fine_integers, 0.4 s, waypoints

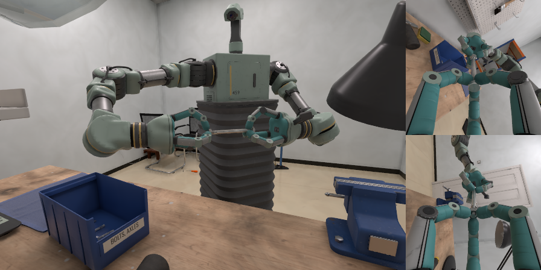R 467 -318 258, 9 100 -4, 66 -3 75, 11, tips 0 -13 133, 12 7 133, -12 7 132. L 476 -220 255, -9 -100 3, 0 3 100, 4, tips 0 11 132, 8 -5 132, -9 -3 133. Camera 933 -500 354, -92 33 -20, 34 94 -3
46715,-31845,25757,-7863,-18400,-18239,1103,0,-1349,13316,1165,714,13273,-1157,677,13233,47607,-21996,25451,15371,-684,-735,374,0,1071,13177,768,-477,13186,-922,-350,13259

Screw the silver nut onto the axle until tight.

46678,-32086,25795,-10374,-15849,-16012,0,0,325,11966,-947,-580,11173,937,-441,11318,47732,-21736,25451,15354,-665,-697,578,0,-551,11711,-1011,865,11295,1149,801,11248
